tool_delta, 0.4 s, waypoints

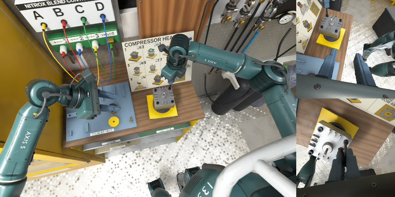R 105 600 368, 1 100 -2, 66 0 75, 5. L -108 479 208, 69 71 17, 24 1 -97, 34. Base. Camera 807, 0 91 42, 100 0 0

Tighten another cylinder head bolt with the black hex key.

R500499500498500400495 L500501500 B500500500
